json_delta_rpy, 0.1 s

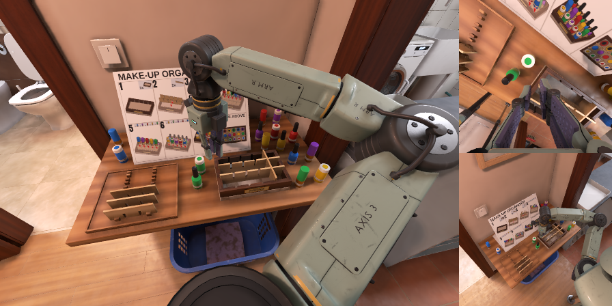R 613 55 118, -1 -1 -100, 72 -70 0, 16. Base. Camera 238 1 476, 72 1 -70, 1 -100 0

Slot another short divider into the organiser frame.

{"arm": {"position": {"x": -8.0, "y": 21.0, "z": 1.4}, "rotation": {"roll": 0.1, "pitch": -0.3, "yaw": 4.1}}}
